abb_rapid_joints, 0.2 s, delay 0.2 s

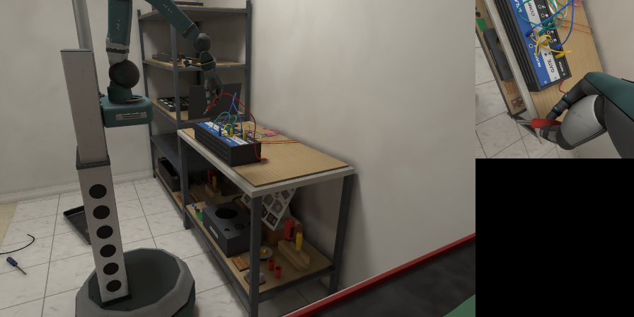R joints 18 -1 136 29 -46, 378 -118 1099, -30 -35 -88, 85 33 -42, 2, tips 15 34 124, 16 57 125, 7 45 63. Torso joints 736. Base. Camera -73 -1338 1339, 40 85 -35, 91 -42 0
MoveAbsJ [18.0,-1.3,136.4,28.5,-45.7], vmax, fine, tool0;
g_MoveTo 1.5;
Set_thumb [14.9,34.3,123.8];
Set_index [16.3,56.6,124.9];
Set_middle [6.6,45.0,62.9];
Set_torso [735.8];
Set_base [0.0,0.0,0.0];

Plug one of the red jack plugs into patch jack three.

MoveAbsJ [20.6,-9.0,125.6,51.7,-46.1], vmax, fine, tool0;
g_MoveTo 0.0;
Set_thumb [17.9,56.6,115.3];
Set_index [20.1,36.1,115.8];
Set_middle [6.6,45.0,62.7];
